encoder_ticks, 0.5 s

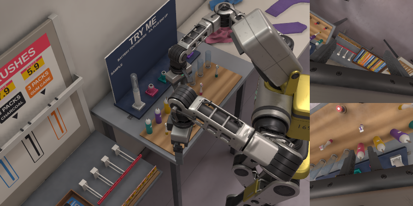R joints 89 39 -92 104 89 -87 97, 434 -143 149, 0 0 -100, 54 84 0, 29. L joints 11 138 16 99 143 -104 19, 292 340 476, 0 0 -100, 0 100 0, 110. Torso joints 422. Base. Camera 114 1000 1514, 23 -59 -77, -96 -27 -8
3064,2493,996,3231,3056,1053,3157,29,2171,3619,2229,3178,3679,868,2260,110,422,0,0,2048

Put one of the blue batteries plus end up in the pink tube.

3036,2257,999,3146,3032,1057,3225,29,2173,3617,2227,3182,3678,871,2261,110,424,0,0,2048
